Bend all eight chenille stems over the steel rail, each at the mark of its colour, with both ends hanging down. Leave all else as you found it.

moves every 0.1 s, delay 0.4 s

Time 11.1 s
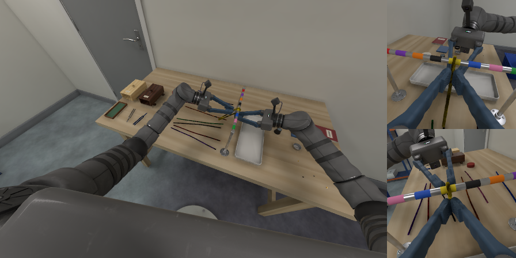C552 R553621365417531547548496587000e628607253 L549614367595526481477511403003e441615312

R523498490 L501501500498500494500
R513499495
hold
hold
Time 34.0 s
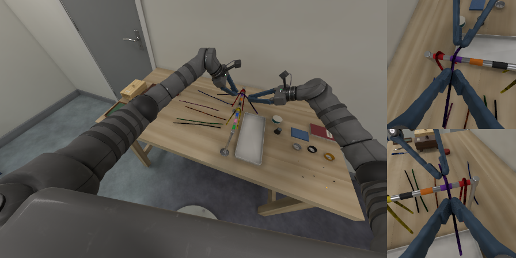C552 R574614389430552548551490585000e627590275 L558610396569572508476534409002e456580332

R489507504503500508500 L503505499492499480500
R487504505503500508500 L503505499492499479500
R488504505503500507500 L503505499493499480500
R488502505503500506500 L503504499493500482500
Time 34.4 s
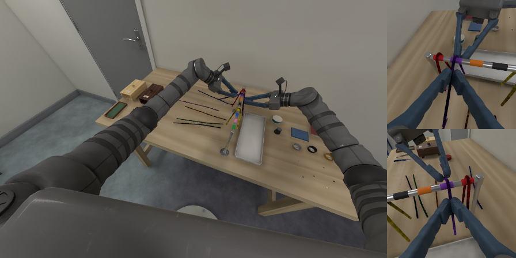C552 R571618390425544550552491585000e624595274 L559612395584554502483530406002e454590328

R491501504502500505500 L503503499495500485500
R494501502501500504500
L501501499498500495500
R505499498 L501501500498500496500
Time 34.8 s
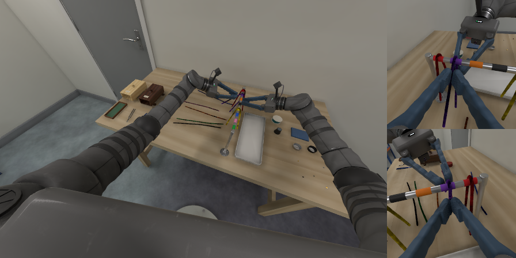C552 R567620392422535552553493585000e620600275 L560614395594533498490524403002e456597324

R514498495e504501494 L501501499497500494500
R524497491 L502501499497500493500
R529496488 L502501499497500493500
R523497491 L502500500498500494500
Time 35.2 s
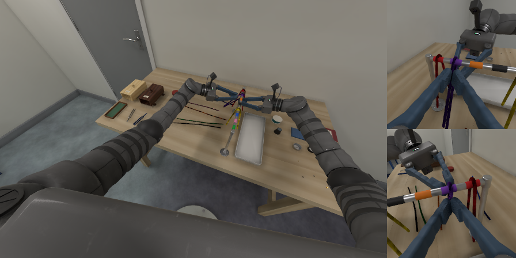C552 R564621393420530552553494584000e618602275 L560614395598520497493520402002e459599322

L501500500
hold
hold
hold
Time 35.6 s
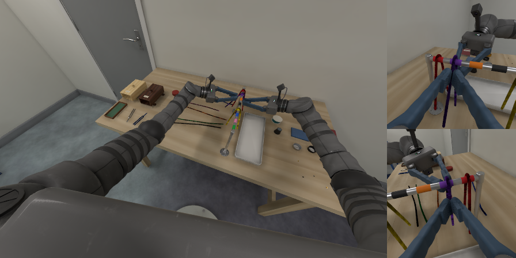C552 R569620391420530552553494584000e620602273 L561615395599514497494518402002e460599322

hold
L500500500500500500518
hold
hold
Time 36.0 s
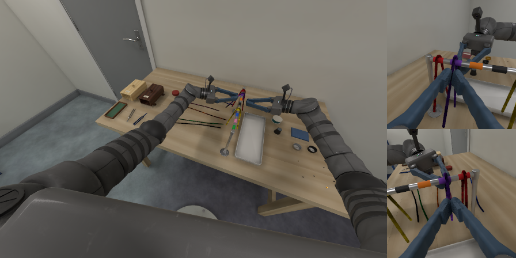C552 R574620389420530552553494584000e621601272 L561615395599510496495517402002e461599321

hold
L500500500
hold
hold
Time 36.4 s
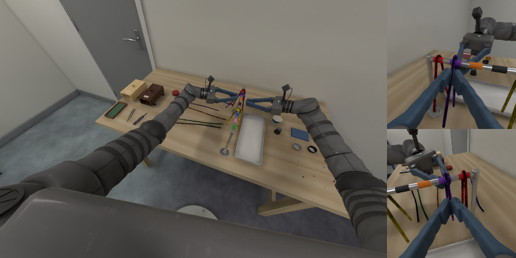C552 R574620389420530552553494584000e621601272 L561615395599510496495517402002e461599322

hold
hold
R501499499 L498500500500500501500
R504496495499500498500 L490501502500500505500
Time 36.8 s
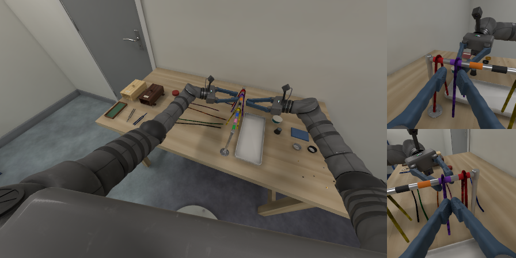C552 R574620389420530552553494584000e621601272 L561615395599510496495517402020e461599321

R507491491499500496500 L479503504499499509500
R507482486498499494500 L465505504499499515500
R505474482497499493500 L455509501498499519500
R501468479496499492500 L448511497498499522500
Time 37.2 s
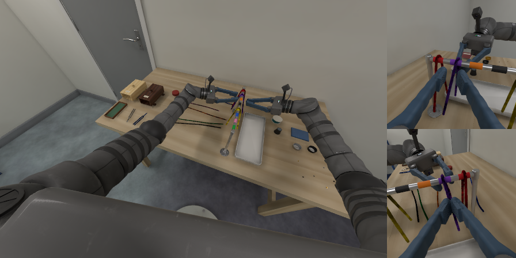C552 R574620389420530552553494584000e621601272 L561615395599510496495517402020e461599321

R498465479496499491500 L446514492498499523500e451502501
R496465479496499491500 L446516489498499524500
R495465480495498491500 L447517487498499524500
R494465480495498491500 L447518485498499524500
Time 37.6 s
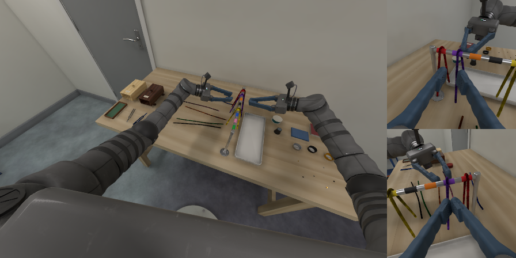C552 R576615385422536551553493585000e626598268 L551616396597524498494515401020e451601322

R493465481496498491500 L447519484498500524500
R492465481496499492500 L448521483498500524500
R490466483496499492500 L449523482498500524500
R489471486496499493500 L450525481498499524500e470488499
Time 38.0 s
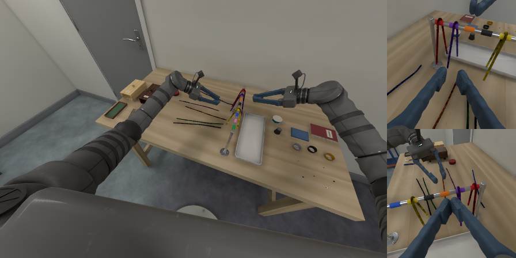C552 R575603378426546549551492585000e633589265 L533621393587549499492511401020e434601322

R488478490497499494500 L452527481498499524500
R492487495498499496500 L455531482498499524500
L459533483498500523500
L468533487498500520500
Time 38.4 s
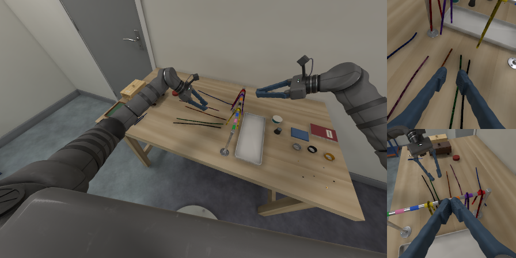C552 R572591372431556546549491586000e637580265 L516628387570571499491507401020e420597323

L479529491499500516500
L489521495499499511500
hold
hold
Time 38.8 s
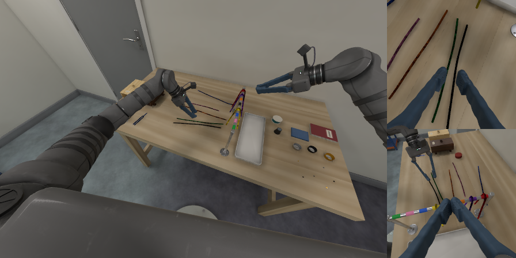C552 R569585369434561543548490587000e638576267 L500638381548588498491503400020e412594322

hold
hold
L498509501
L496517501
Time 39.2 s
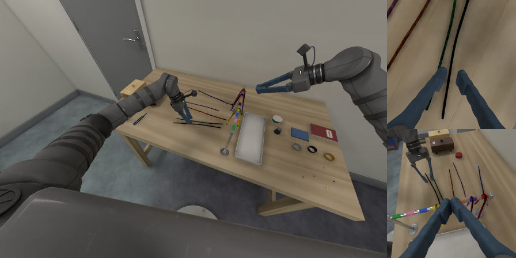C552 R569585369433561543548491587000e638576267 L495646379535594497492500400020e412592323

L496521501
L498518501500499500500
L500514500
L500509500
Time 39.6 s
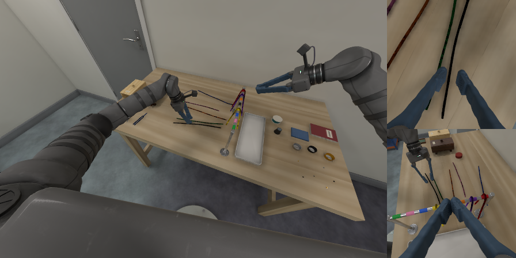C552 R569585369433561543548491587000e638576267 L494647379534594498492500400020e412592323

hold
hold
R500500500
hold
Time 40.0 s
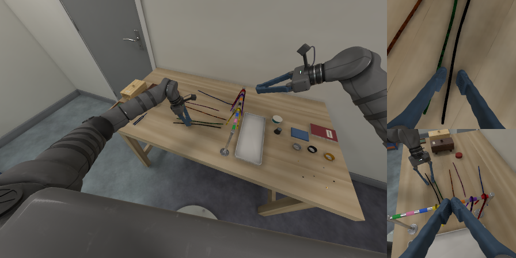C552 R569585369433561543548491587000e638576267 L493653379534594497493500400020e412595321

hold
L500503500500500500490
L500503500500500500490
L500504500500500500490
hold
hold
L500503499500500500489
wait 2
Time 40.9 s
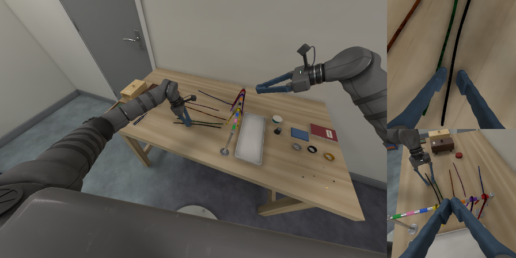C552 R569585369433561543548491587000e638576268 L494654379534594498493500400018e412595321

hold
L501502500
L501501501
hold
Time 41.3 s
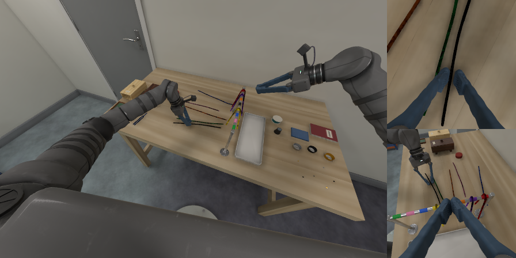C552 R569585369433561543548491587000e638576267 L493654379534594498493500400005e412595321

hold
L500493501
L500483501500501499500
L500468502501502499500e496489505
L501457504502504498500
L503449507503506497500
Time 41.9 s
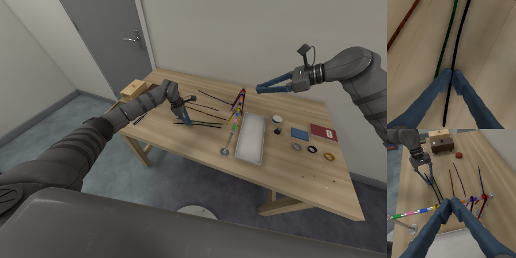C552 R569585369433561543548491587000e638576267 L493654379534594498493500400002e412595321

L505443510504508496500
L508440512505510496500
L512439514506511496500
L516440516506511496500e513471515
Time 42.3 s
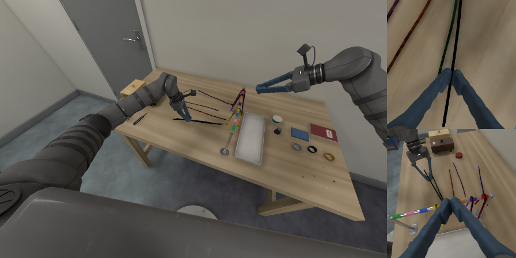C552 R569585369433561543548491587000e638576267 L494643380536593499490502401002e411592322

L518442518506510495500
L521443519506510495500
L523446519506510495500
L523454518505508496500
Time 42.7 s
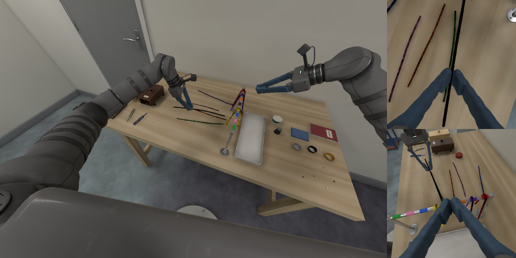C552 R569585369433561543548491587000e638576267 L497623384540592500479509403002e411582327

L520464514504507497500
L513478509503504498500
hold
hold
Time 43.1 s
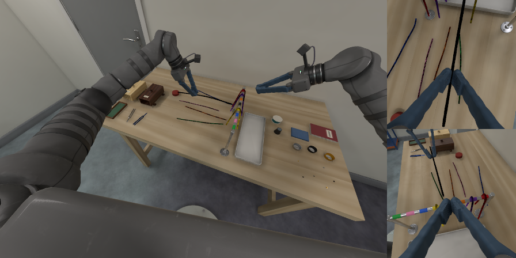C552 R569585369433561543548491587000e638576267 L504604390545589501468517407002e417572332

hold
hold
L512501497501499503500
L525501493502499505500
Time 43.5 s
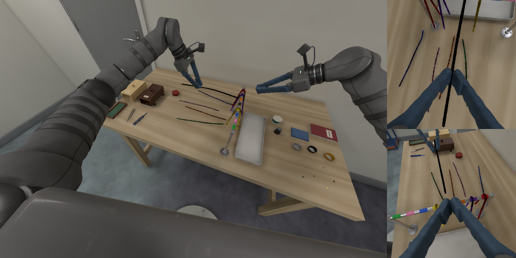C552 R569585369433561543548491587000e638576267 L508597393547588501465520409002e423566335

L541501486e530499505
L550502481e535503504
L556505478e538506503
R500502500 L558508477e539507501
R499511500 L558515477e539510499
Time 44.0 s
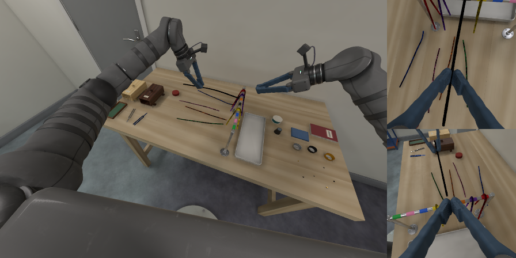C552 R569585369433561543548491587000e638576267 L511597392545589502465520409002e426565335

R498523501 L555520478e539513497
R497537501 L549523481
R497547501 L540523484
R498552501501500502500 L526518489499500495500
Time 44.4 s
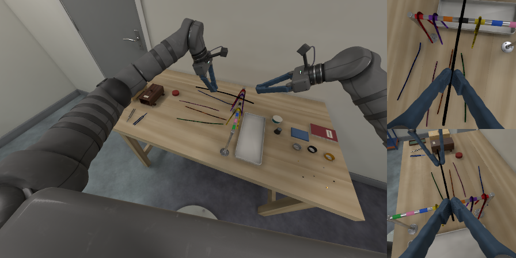C552 R569585369433561543548491587000e638576267 L529599386543590503464520409002e438566336

R498551500501500504500 L514513494496500489500
R498542500502500506500 L505508498494500484500
R497532501503500507500 L502507499492500481500
R496524502503500507500 L501507499492500480500
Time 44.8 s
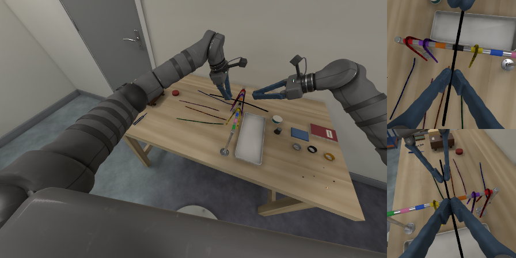C552 R568596370433561543548491587000e637580266 L546606379543590503464520409002e450570335

R494521503503501507500 L501507500492500479500
R491517504503501507500 L501507500492500479500e490538484
R489515504503500508500 L502507500492500479500e494537483
R489512505503500508500 L503507499492500479500e497535482
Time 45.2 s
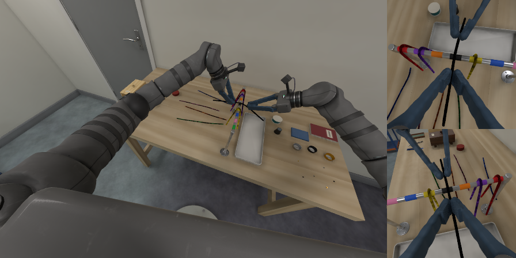C552 R568610370430556544548492587000e635589262 L550609377555583498467520408002e448579333

R490510505503500507500 L503506499492500480500e499532482
R488508504503500507500 L503506499492500480500
R489507504503501507500 L503505499492499479500
R488505505503500508500 L504505499492499479500
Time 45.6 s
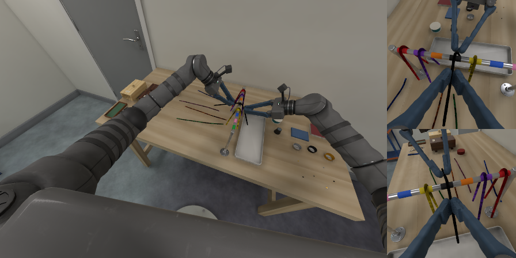C552 R565617371425548546549493587000e633595260 L550611377573567491472518406002e444591328

R488504505503500508500 L504505499492499480500
R489502505503500507500 L504504499493500482500
R491501504502500505500 L503503499494500485500
R493500502
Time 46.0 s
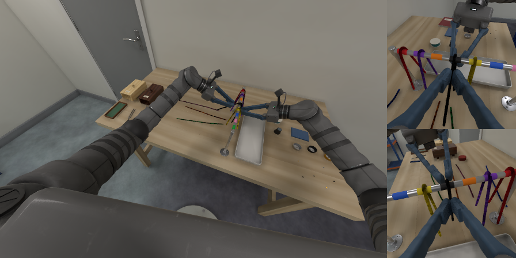C552 R561620372422540548549494587000e629600260 L551613377587547485475515404002e444601323

R497500501501500502500 L501501499498500495500
R505499498e499504496 L501501500499500496500
R514499494 L501501500498500494500
R524497491 L502502499497500492500
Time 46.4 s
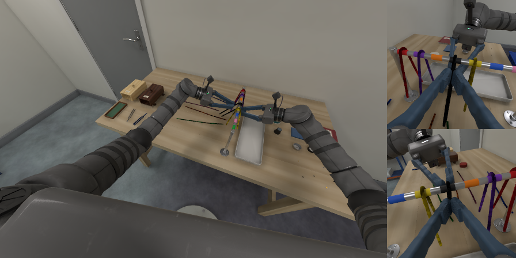C552 R558621374419532549550495587000e626605260 L552615376595526482479512403002e446608318

R529497488 L502501499497500492500
R523497491
L501500500499500497500
hold
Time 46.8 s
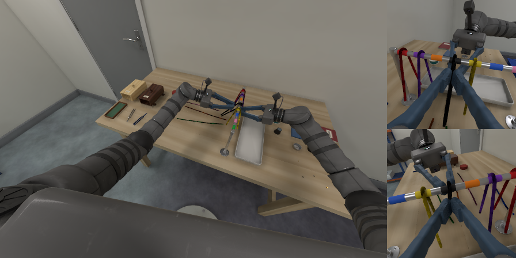C552 R558620374418530549550496587000e625606259 L553615376596520482479511403002e447610316

R501500500
hold
hold
hold
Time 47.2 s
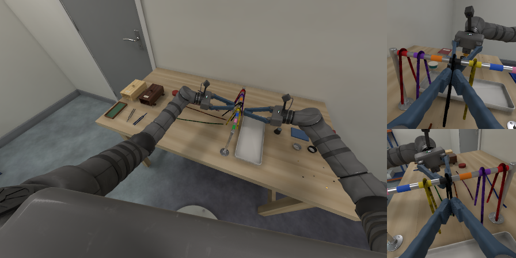C552 R566620370418530549550495586000e628604256 L553615376597512481480510402002e449611315

hold
hold
L500500500500500500518
hold
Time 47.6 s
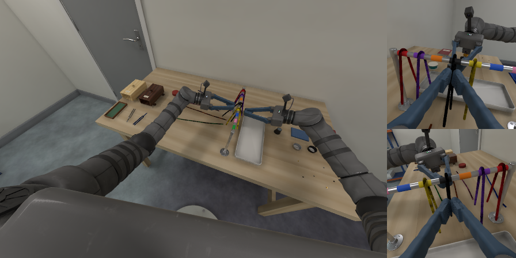C552 R566620370418530549550496587000e628604255 L553615376598512481480510402002e449611315

hold
hold
hold
hold
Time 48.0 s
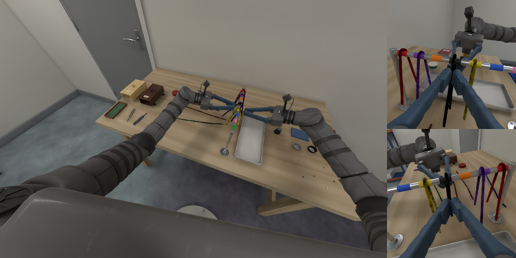C552 R566620370418530549550495587000e628604256 L553615376598512481480510402002e449611315

hold
hold
hold
R501499499 L498500500500500501500
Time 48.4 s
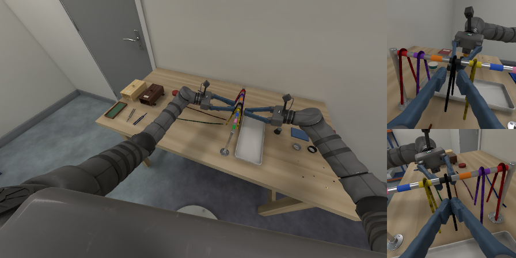C552 R566620370418530549550495587000e628604256 L553615376598512481480510402020e449611315

R503496494499500498500 L492501503500500504500
R505491487498499497500 L483502506501499509500
R503484478497498495500 L472505509502499514500
R500477472496497494500 L463507510502499519500
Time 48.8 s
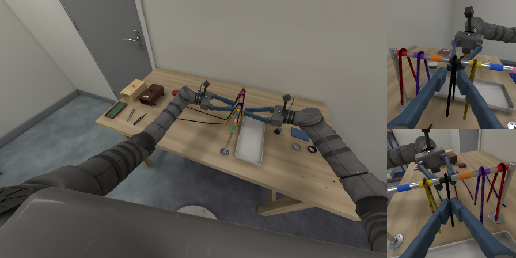C552 R566620370418530549550495587000e628604256 L553615376598512481480510402020e449611315

R496473468496497493500 L457510511502499522500e468484512
R493471467495496493500 L456512510502499523500
R491471466495496493500 L455515509502499523500
R490470467495496493500 L455515509503499523500
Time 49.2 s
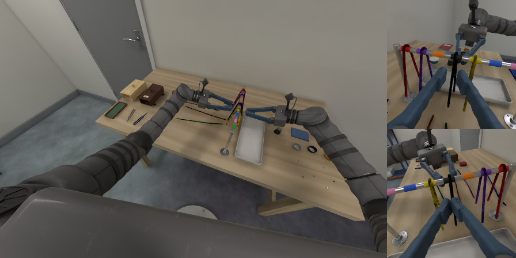C552 R567617367419534548549496587000e631602253 L549616378596520482480509402020e445610317

R489471467495496493500 L455518508503499523500
R489471468495496493500 L456519506503499523500
R488471468495496493500 L456521506502499523500
R487470469495496494500 L457523505502499523500
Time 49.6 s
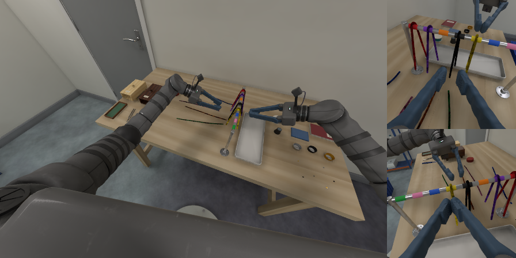C552 R566608356420543543546496589000e638593248 L534620381588544485480506402020e434604320

R486470469495496494500 L458525505502499523500
R485471471495497494500 L460528504502499523500
R485476476496497494500 L464532504503499524500e495487505
R486481482497497495500 L468534503503499523500
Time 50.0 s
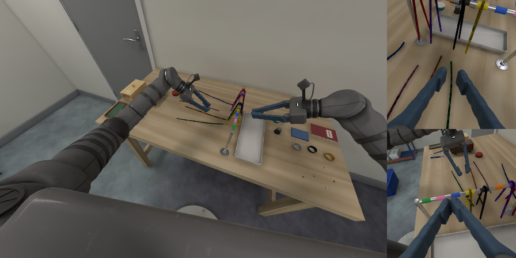C552 R562598345423552537542497591000e643584246 L519626383574566488480504402020e424597323

R490489490498498497500 L477533502502499520500
L485528502502499516500
R498498498 L493518501501500510500
L497509500
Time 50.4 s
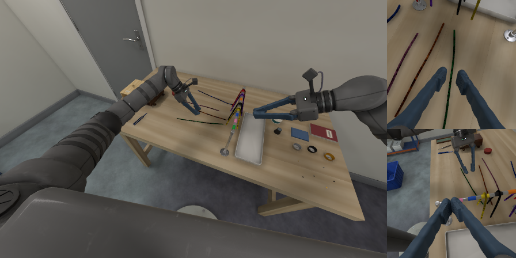C552 R557588335426559532539499592000e645577247 L506635385554584491481502402020e420591326

hold
L500501500500500501500
hold
hold
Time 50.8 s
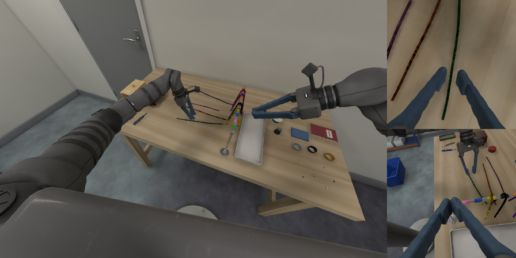C552 R554585333427562529537500593000e645576249 L499645386536593493481500402020e421590327

L499508499
L498517499
L498521499
L499519500
